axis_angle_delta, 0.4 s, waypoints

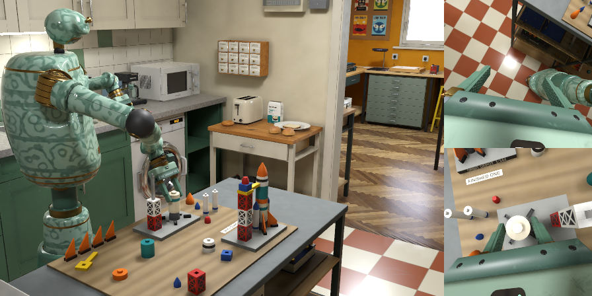R 419 -196 112, 35 -36 -86, -72 -70 0, 55. L 264 443 271, 43 -25 -87, -51 -86 0, 110. Base. Camera 293 -1834 759, 18 95 -27, 98 -18 0

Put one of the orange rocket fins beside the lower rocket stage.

right position: -0.1 0.0 6.0
left position: 0.0 0.0 0.0
base: 0.0 0.0 0.0
